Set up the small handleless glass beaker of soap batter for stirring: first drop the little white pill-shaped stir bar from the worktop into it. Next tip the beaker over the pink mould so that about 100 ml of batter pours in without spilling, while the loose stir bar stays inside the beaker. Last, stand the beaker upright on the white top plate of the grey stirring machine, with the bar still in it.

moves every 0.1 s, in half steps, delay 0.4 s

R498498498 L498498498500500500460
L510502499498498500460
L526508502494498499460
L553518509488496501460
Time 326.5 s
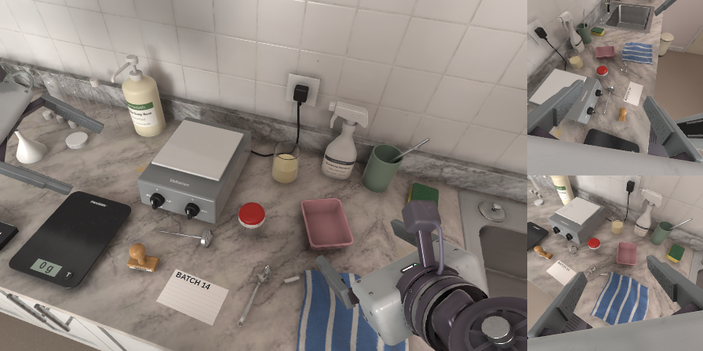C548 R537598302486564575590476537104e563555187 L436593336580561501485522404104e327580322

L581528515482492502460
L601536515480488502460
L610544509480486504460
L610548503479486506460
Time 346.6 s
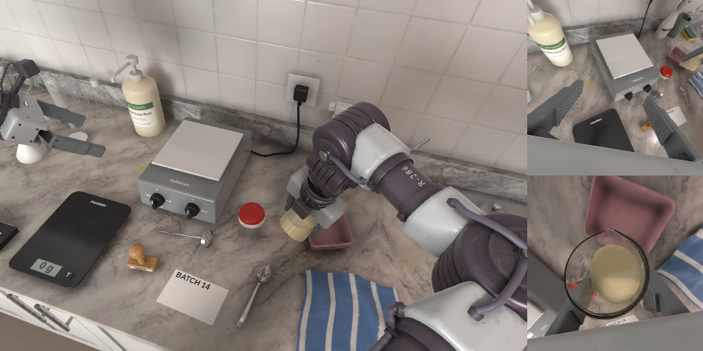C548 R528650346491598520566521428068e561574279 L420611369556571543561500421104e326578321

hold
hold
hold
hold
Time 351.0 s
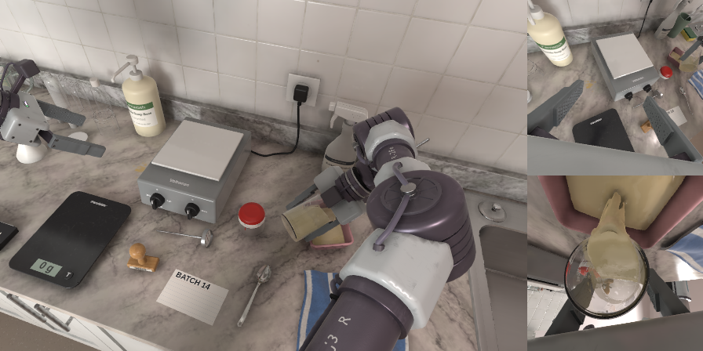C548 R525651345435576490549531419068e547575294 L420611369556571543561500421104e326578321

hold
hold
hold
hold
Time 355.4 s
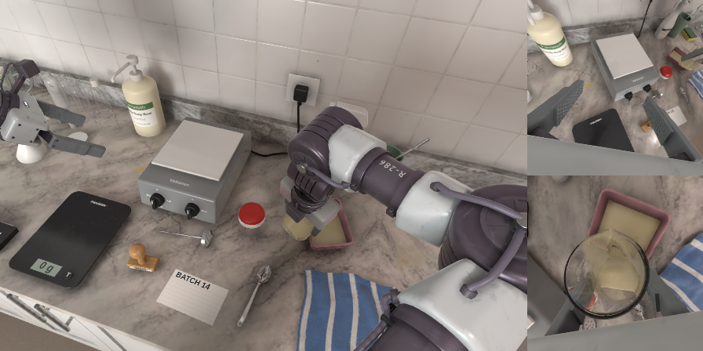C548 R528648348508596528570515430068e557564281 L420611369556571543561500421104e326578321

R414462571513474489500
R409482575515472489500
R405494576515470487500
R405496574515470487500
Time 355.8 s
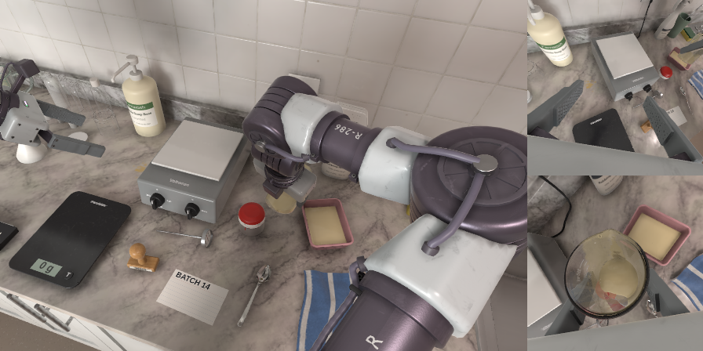C548 R515634360514591539581513442068e542552291 L420611369556571543561500421104e326578321

R403494576517470487500
R405492574517470487500
R403490574515470487500
R407486574515472489500
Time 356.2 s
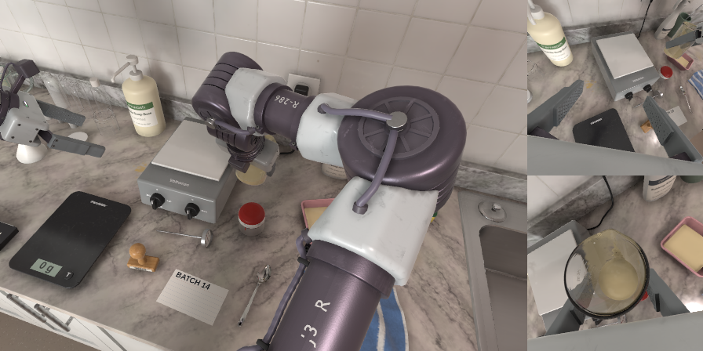C548 R498631375513586549591509460068e527552301 L420611369556571543561500421104e326578321

R414490569515474489500
R429500556513478491500
R455518534508484495500
R483528515
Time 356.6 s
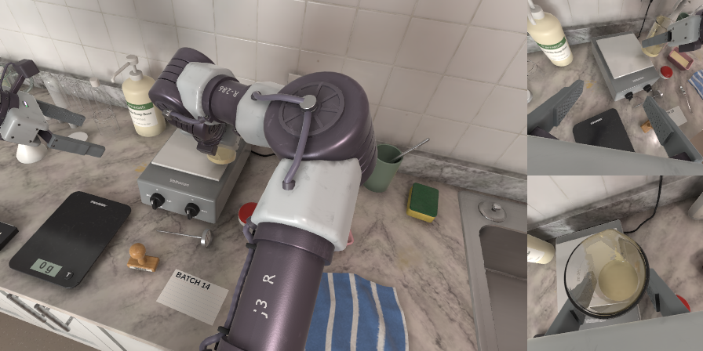C548 R479630390509580560598504479068e511555308 L420611369556571543561500421104e326578321

R500524500
R504510496502500500500
hold
hold
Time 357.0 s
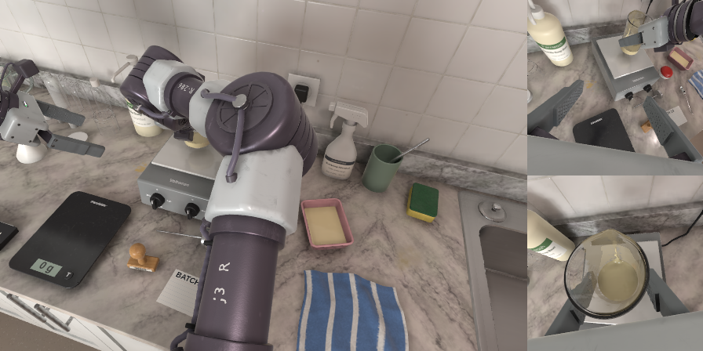C548 R466630400506575565600500492068e503558311 L419611369556571543561500421104e326578321

hold
hold
hold
R506496499
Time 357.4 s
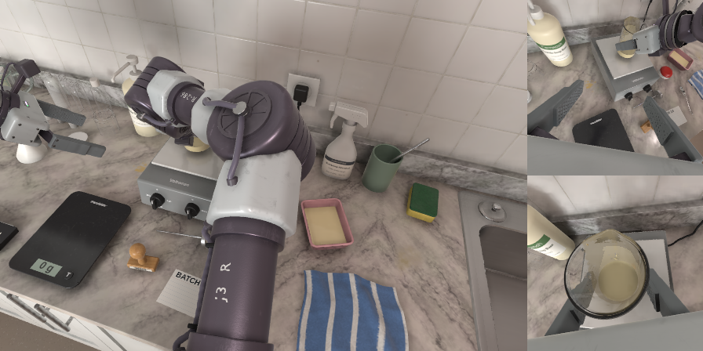C548 R466634401505575566600500493068e503560312 L420611369556571543561500421104e326578321

hold
hold
hold
hold
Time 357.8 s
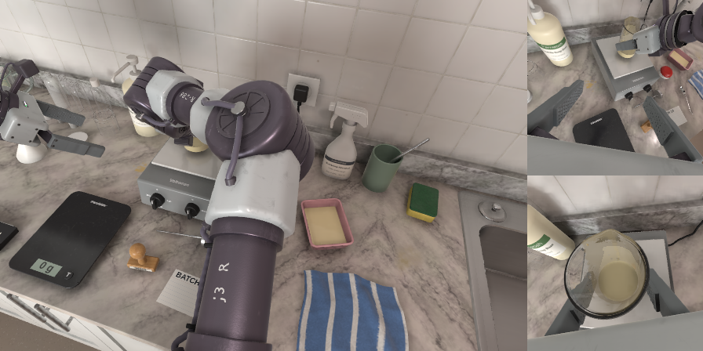C548 R466634401505575566600500493068e503560312 L420611369556571543561500421104e326578321

hold
hold
hold
hold
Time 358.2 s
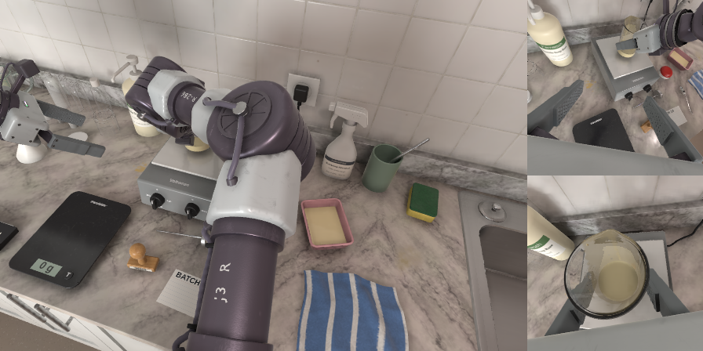C548 R467634401505575566600500493068e503560312 L420611369556571543561500421104e326578321

hold
R502506496
R502514496
R502518496
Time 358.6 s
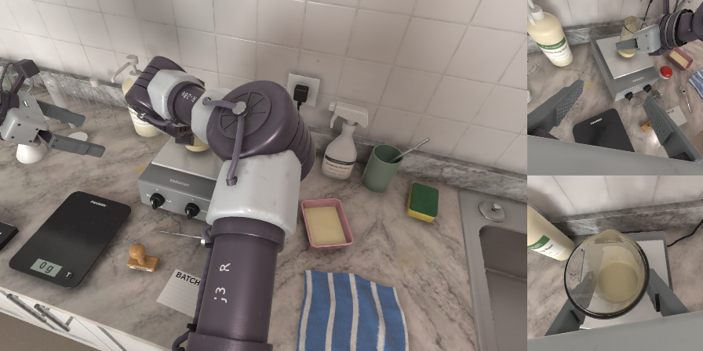C548 R467634401505575566600500493068e503560312 L420611369556571543561500421104e326578321

R500512496
R500506496
R500502496
hold
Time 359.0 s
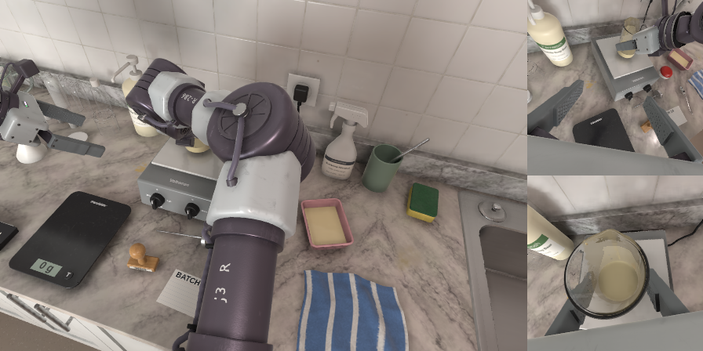C548 R467635401505575566600500493068e503561312 L420611369556571543561500421104e326578321

hold
hold
R500500496500500500523
hold
